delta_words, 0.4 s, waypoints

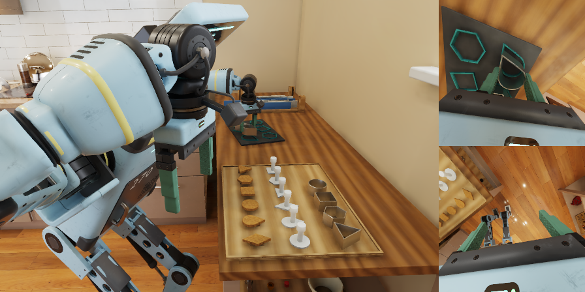R -52 253 425, 0 100 0, -37 0 -93, 110. L 120 487 1314, 0 100 1, -94 0 -34, 51. Base. Camera 549, -1 40 92, 100 2 0

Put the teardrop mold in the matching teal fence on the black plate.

R right 0 L right 1 down 25 near 2 tipaway 0 close 9 B500500500
